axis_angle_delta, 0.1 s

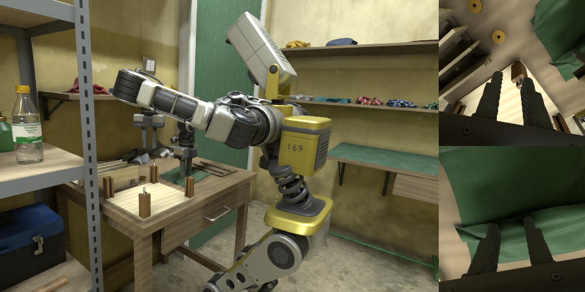R 399 51 828, -1 0 -100, 14 -99 -1, 30. L 477 178 957, 0 0 -100, -76 -65 0, 24. Base. Camera -298 791 1182, 57 -79 -22, -80 -59 6

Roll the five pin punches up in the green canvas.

right position: 0.5 0.1 -0.5
left position: 0.0 0.0 0.0
base: 0.0 0.0 0.0
